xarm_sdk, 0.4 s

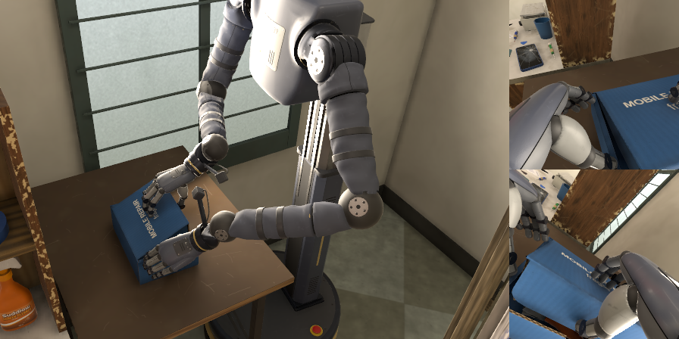R 435 73 125, 27 1 -96, 96 5 27, 66, tips 14 6 124, 21 86 125, 4 87 125, -13 83 122, -27 82 111. L 470 197 94, 4 -56 -83, -99 -11 3, 86, tips 16 3 125, 21 -98 125, 4 -98 125, -12 -98 121, -28 -99 105. Base. Camera 711 1093 1086, -37 -70 -61, -90 42 7
right.set_servo_cartesian([434.6, 73.3, 125.2, 164.4, 0.2, 93.1])
right.set_gripper_position(585)
right.move_thumb(13.9, 5.8, 124.4)
right.move_index(20.8, 86.4, 125.3)
right.move_middle(3.8, 87.3, 124.7)
right.move_ring(-12.8, 83.4, 121.6)
right.move_little(-26.7, 82.1, 111.1)
left.set_servo_cartesian([469.6, 197.4, 94.3, 177.7, -34.0, -82.2])
left.set_gripper_position(765)
left.move_thumb(15.8, 3.3, 124.7)
left.move_index(21.1, -98.3, 125.5)
left.move_middle(3.9, -98.0, 125.4)
left.move_ring(-12.1, -98.4, 121.1)
left.move_little(-27.8, -98.8, 105.3)
base.move(0.0, 0.0, 0.0)

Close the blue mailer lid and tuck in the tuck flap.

right.set_servo_cartesian([432.3, 71.6, 118.0, 165.4, 0.1, 93.6])
right.set_gripper_position(446)
right.move_thumb(15.0, 14.0, 124.4)
right.move_index(20.8, 82.6, 125.4)
right.move_middle(3.9, 84.8, 124.8)
right.move_ring(-12.8, 81.8, 121.6)
right.move_little(-27.3, 83.7, 109.4)
left.set_servo_cartesian([469.3, 196.9, 92.1, 177.5, -34.0, -82.1])
left.set_gripper_position(768)
left.move_thumb(15.4, 4.1, 124.6)
left.move_index(20.9, -97.8, 125.6)
left.move_middle(3.9, -97.8, 125.4)
left.move_ring(-12.1, -98.6, 121.1)
left.move_little(-27.6, -98.8, 106.0)
